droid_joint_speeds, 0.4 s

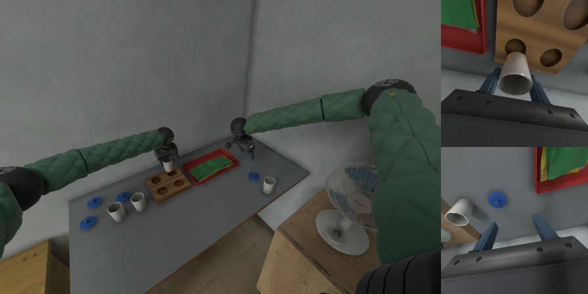R joints 101 55 -124 100 -106 75 -54, 795 -466 146, 8 -33 -94, 97 23 1, 74. L joints 79 13 -96 69 68 -73 74, 956 -51 96, 25 6 -97, -23 97 0, 57. Torso joints 853. Base. Camera 149 -39 743, 75 -31 -58, -38 -92 0

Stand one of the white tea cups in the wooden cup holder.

[0.00, 0.00, 0.00, 0.00, 0.00, 0.00, 0.00, 0.33, -0.03, -0.02, -0.01, 0.03, -0.04, 0.00, 0.05, 0.50, 0.000, 0.000, 0.000, 0.000]
